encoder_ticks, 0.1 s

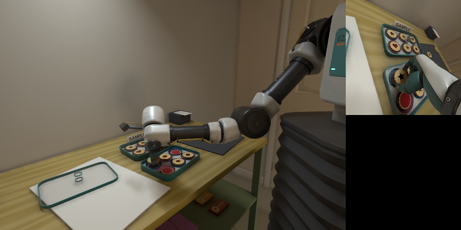R joints 37 -10 53 -45 -91 90, 565 -239 45, 0 0 -100, 10 -99 0, 29, tips 15 17 125, 15 76 125, 6 45 66, -10 41 59, -21 41 53. Torso joints 430. Base. Camera 453 455 411, 4 -97 -26, -100 -3 -3
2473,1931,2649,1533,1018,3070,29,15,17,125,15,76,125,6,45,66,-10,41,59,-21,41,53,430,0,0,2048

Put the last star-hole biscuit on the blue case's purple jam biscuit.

2474,1933,2630,1535,1032,3083,14,15,23,124,15,71,124,6,44,66,-10,41,59,-21,40,53,430,0,0,2048
